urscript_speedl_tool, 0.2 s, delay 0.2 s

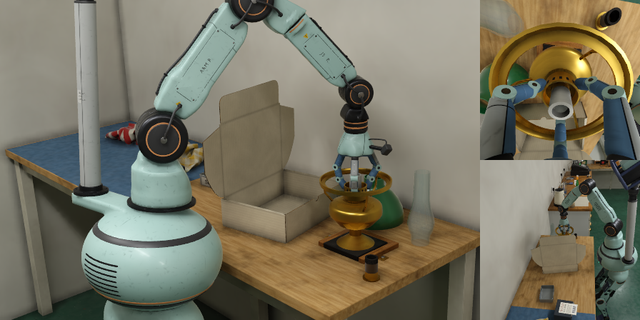R 267 638 1684, 0 100 0, -96 0 -29, 52, tips 0 -32 145, 30 18 146, -29 18 146. Base. Camera 1592, -2 31 95, 100 5 0

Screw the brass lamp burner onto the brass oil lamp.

speedl(in_tool([0.000, 0.000, 0.000, 0.00, 0.00, 0.00]), a=5)
rq_move(147)
set_thumb([0.000, -0.022, 0.002])
set_index([0.014, 0.012, 0.002])
set_middle([-0.021, 0.007, 0.001])
set_base([0.000, 0.000, 0.00])
